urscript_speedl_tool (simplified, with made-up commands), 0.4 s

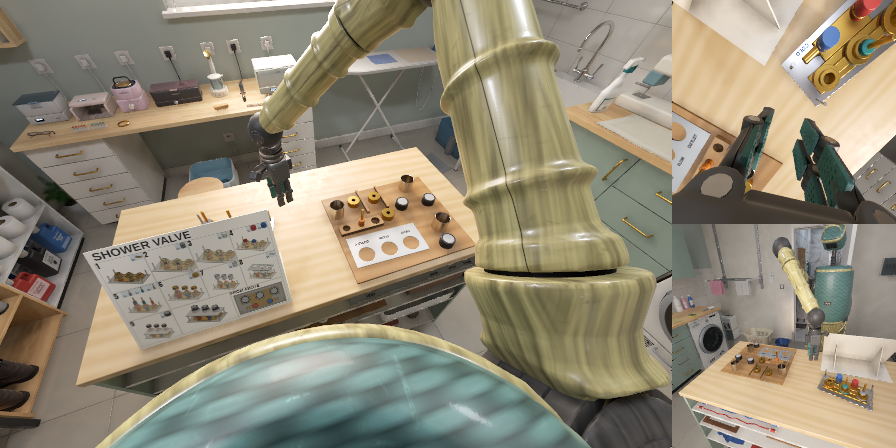R -177 574 600, 1 100 1, -60 0 80, 37. Base. Head -16 50. Camera 1615, 0 77 64, 100 0 0

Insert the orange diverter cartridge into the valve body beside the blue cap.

speedl(in_tool([-0.242, -0.170, 0.004, 0.00, 0.00, 0.00]), a=5)
rq_move(170)
set_base([0.000, 0.000, 0.000])
set_head([0.00, 0.00])
